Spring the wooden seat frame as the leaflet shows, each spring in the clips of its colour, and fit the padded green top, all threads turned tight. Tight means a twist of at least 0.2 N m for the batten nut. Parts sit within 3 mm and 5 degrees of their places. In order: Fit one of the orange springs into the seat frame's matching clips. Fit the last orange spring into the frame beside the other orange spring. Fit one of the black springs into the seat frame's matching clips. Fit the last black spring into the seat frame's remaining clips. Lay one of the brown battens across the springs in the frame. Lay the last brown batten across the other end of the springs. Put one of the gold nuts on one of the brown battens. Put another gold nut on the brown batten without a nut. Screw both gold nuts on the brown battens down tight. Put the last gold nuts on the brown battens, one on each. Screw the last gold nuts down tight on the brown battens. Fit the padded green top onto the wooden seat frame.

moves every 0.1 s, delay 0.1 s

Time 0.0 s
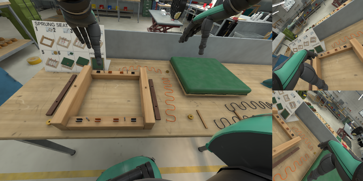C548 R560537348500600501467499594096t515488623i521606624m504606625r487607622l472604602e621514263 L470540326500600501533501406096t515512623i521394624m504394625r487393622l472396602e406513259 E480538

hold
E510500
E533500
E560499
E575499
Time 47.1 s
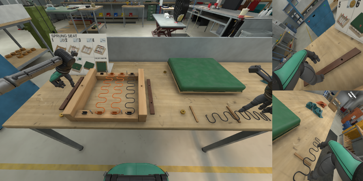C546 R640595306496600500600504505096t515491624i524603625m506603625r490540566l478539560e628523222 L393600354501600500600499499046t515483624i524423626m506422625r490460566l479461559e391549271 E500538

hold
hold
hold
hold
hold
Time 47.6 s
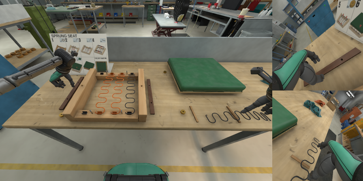C546 R642596305497600499600503503096t515491624i524603625m506603625r490540566l478539560e628523223 L393600354501600500600499499046t515483624i524423626m506422625r490460566l479461559e391549271 E500538

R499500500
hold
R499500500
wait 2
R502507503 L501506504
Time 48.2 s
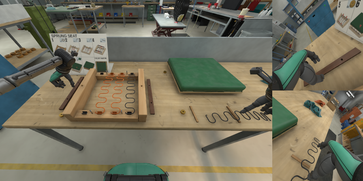C546 R642596305497600499600503503096t515491624i524603625m506603625r490540566l478539560e628523223 L393600354501600500600499499046t515483624i524423626m506422625r490460566l479461559e391549271 E500538

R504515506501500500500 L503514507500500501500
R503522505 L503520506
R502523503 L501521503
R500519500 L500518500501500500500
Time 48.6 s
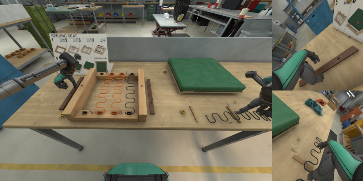C547 R643603307497600500600503504096t515491624i524603625m506603625r490540566l478539560e629526225 L393607356500600499600500499046t515483624i524423626m506422625r490460566l479461559e393551273 E500538

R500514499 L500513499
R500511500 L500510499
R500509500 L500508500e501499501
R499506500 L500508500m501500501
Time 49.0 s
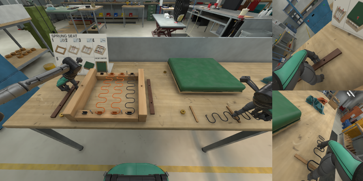C546 R643609307497600500600503504096t515491624i524603625m506603625r490540566l478539560e629529227 L393611356499600501600501499046t515483624i524423625m506423624r490460566l479461559e394553273 E500538

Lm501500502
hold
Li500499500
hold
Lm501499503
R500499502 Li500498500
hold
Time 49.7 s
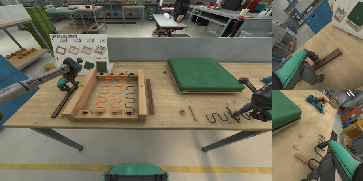C546 R643611307497600500600503504096t515491624i524603625m506603625r490540566l478539560e629530228 L393611356498600501600502499045t515483624i524424625m506423624r490460566l479461559e394552274 E500538

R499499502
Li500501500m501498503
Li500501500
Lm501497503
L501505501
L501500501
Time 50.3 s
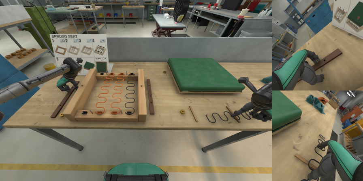C546 R643610308497600500600503504096t515491624i524603625m506603625r490540566l478539560e629530228 L393611356498600500600502500045t515483624i524423625m506423625r490460566l479461559e394552274 E500538

L501492501m501497502
L500483500
L500476500m499500499
L500477499m499501498
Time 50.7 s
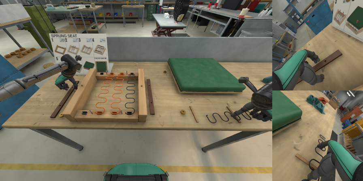C546 R643610307497600500600503504096t515491624i524603625m506603625r490540566l478539560e629530227 L393605356499600500600501499047t515483624i524423625m507421627r490460566l479461559e393550273 E500538

L500484499m499502498
L500493500
L500498501
hold
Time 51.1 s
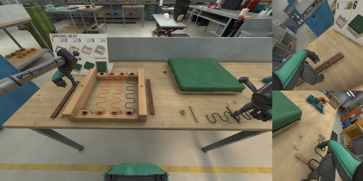C546 R643610308497600500600503504096t515491624i524603625m506603625r490540566l478539560e629530227 L393601356500600500600500499046t515483624i524423625m506423625r490460566l479461559e393549273 E500538

hold
L498496493
L495492486
L492493479
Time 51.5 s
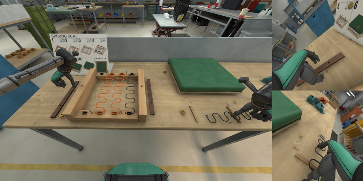C546 R643610307497600500600503504096t515491624i524603625m506603625r490540566l478539560e629530227 L393600354500600500600500499046t515483624i524423625m506423625r490460566l479461559e392549272 E500538

L491496476
L492501477
L494504483
L497504491
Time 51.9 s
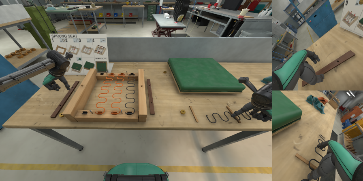C546 R643610308497600500600503504096t515491624i524603625m506603625r490540566l478539560e629530227 L389599344500600501600500499046t515483624i524423625m506423625r490460566l479461559e385548263 E500538

hold
hold
L500500500499500500500
hold
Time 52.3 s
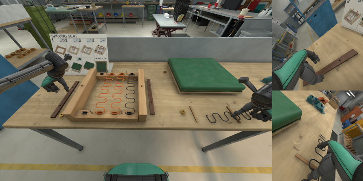C546 R643610308497600500600503504096t515491624i524603625m506603625r490540566l478539560e629530227 L389600344500600500600500499046t515483624i524423625m506423625r490460566l479461559e384548262 E500538

hold
L500508500
L500516500
L499522500500501500500e500503499
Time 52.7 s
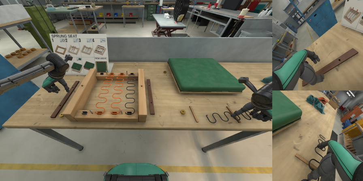C546 R643610308497600500600503504096t515491624i524603625m506603625r490540566l478539560e629530227 L389602344500600500600500499046t515483624i524423625m506423625r490460566l479461559e384548263 E500538

L500522500
L500518499
L500513499
L499510499
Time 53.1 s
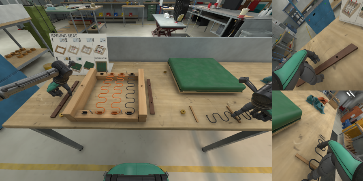C547 R643610307497600500600503504096t515491624i524603625m506603625r490540566l478539560e629530227 L389610343500600500600500498046t515483624i524423625m506423625r490460566l479461559e385550263 E500538

L500509500
L500506500
hold
hold
